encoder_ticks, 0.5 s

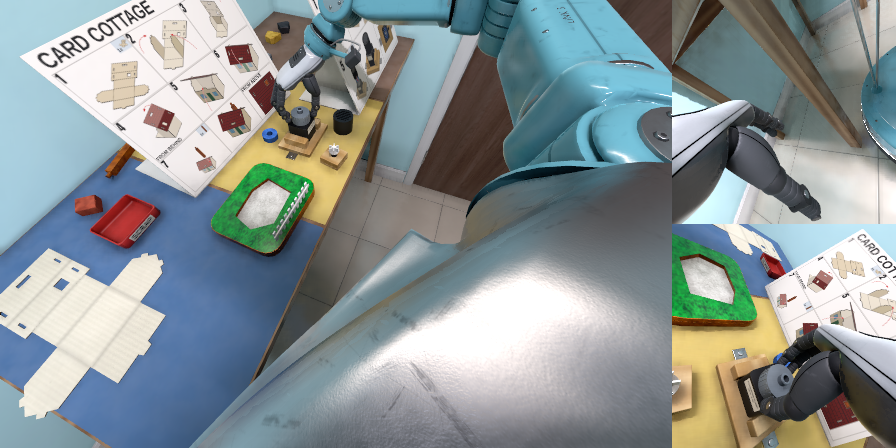R joints 104 61 -101 81 120 -53 -50, 581 -326 855, 0 0 -100, 52 86 0, 47, tips 15 15 124, 21 77 126, 4 77 125. L joints -38 56 -35 95 -96 -25 133, 109 347 507, 0 0 -100, -94 34 0, 96, tips 15 12 123, 21 -106 124, 4 -106 125. Torso joints 202. Base. Camera 161 -44 1235, 34 -32 -89, -69 -72 0
3233,2739,899,2970,3413,1440,1477,47,15,15,124,21,77,126,4,77,125,1617,2688,1652,3133,956,1763,3563,96,15,12,123,21,-106,124,4,-106,125,202,0,0,2048

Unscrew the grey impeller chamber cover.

3328,2792,783,3202,2918,1563,2329,50,15,15,124,21,79,126,5,79,125,1617,2688,1652,3133,956,1763,3563,96,15,12,123,21,-106,124,4,-106,125,202,0,0,2048
